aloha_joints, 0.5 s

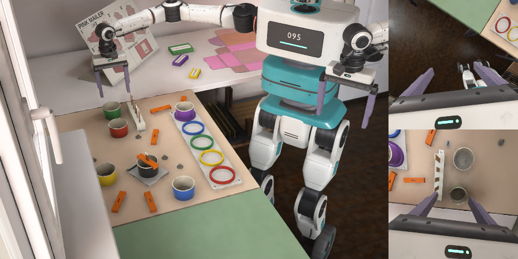R joints 72 84 -75 63 -88 87 -72, 379 -662 121, 1 4 -100, 77 -63 -1, 99. L joints -25 130 42 119 -54 81 -131, 358 257 298, 0 0 -100, 0 -100 0, 128. Torso joints 383. Base. Camera 1559 535 1079, -67 -46 -58, -55 84 -3
[-0.428, 2.260, 0.726, 2.084, -0.944, 1.420, -2.284, 1.00, 1.260, 1.461, -1.306, 1.103, -1.540, 1.517, -1.248, 0.77, 0.383, 0.000, 0.000, 0.000]

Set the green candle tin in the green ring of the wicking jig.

[-0.429, 2.261, 0.726, 2.083, -0.944, 1.421, -2.284, 1.00, 1.184, 1.362, -1.336, 0.931, -1.544, 1.406, -1.361, 0.77, 0.383, 0.000, 0.000, 0.000]
